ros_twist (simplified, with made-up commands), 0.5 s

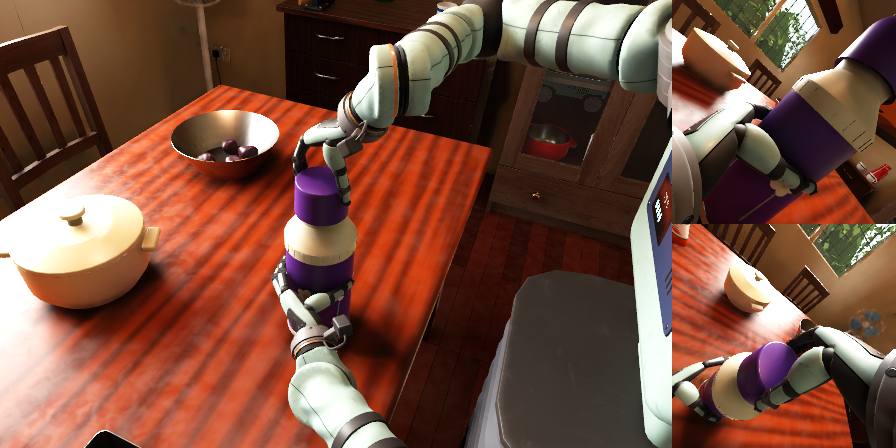R 450 -117 286, 0 1 -100, 94 -33 -1, 70, tips 12 -4 105, 17 79 106, 3 78 106. L 445 -106 128, -6 -100 3, -100 6 0, 81, tips 13 11 102, 18 -98 99, 4 -99 101. Base. Camera 227 407 674, 28 -73 -63, -92 -38 4

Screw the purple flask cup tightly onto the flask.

right_twist: {linear: {x: -0.003, y: 0.001, z: -0.001}, angular: {x: -0.02, y: 0.00, z: -0.98}}
right_gripper: {position: 0.055}
right_thumb: {thumb_x: 0.000, thumb_y: 0.000, thumb_z: 0.000}
right_index: {index_x: 0.000, index_y: 0.000, index_z: 0.000}
right_middle: {middle_x: 0.000, middle_y: 0.000, middle_z: 0.000}
left_twist: {linear: {x: 0.000, y: 0.000, z: 0.000}, angular: {x: 0.00, y: 0.00, z: 0.00}}
left_gripper: {position: 0.081}
left_thumb: {thumb_x: 0.000, thumb_y: 0.000, thumb_z: 0.000}
left_index: {index_x: 0.000, index_y: 0.000, index_z: 0.000}
left_middle: {middle_x: 0.000, middle_y: 0.000, middle_z: 0.000}
cmd_vel: {linear: {x: 0.000, y: 0.000}, angular: {z: 0.000}}
